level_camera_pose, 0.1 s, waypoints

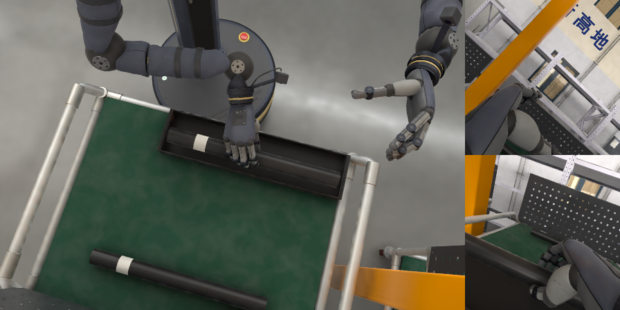R 54 993 245, 25 85 -47, -21 -43 -88, 34, tips 16 21 125, 21 69 125, 4 70 125, -13 70 121, -28 69 110. L 242 657 224, -93 -2 -37, -36 27 89, 96, tips 15 12 123, 21 -106 124, 4 -106 125, -13 -107 122, -28 -104 102. Camera 1865, 0 97 24, 100 0 0
R514748311525585453479457412034t500500500i500500500m500500500r500500500l500500500 L560664306407498463464527589096t500500500i500500500m500500500r500500500l500500500

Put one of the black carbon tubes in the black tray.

R514751311525584451480455413019t499520496i500490498m500494498r500498500l500499500
